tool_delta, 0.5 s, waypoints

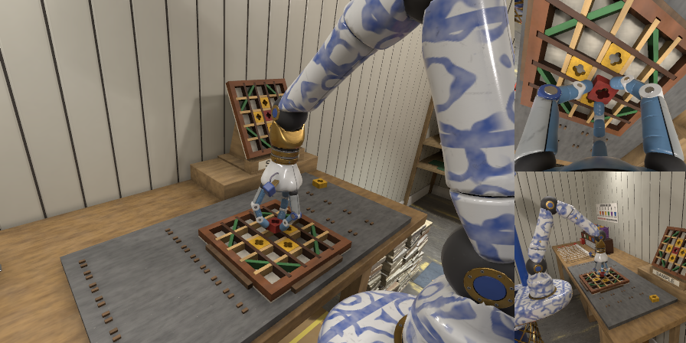R 61 373 585, -4 100 -6, -63 2 78, 33, tips 0 -21 144, 24 11 145, -24 11 146. Base. Camera 452, 2 39 92, 100 -4 0

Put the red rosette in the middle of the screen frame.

R503501510500501497484t500504499i487496495m512495495 B500500500
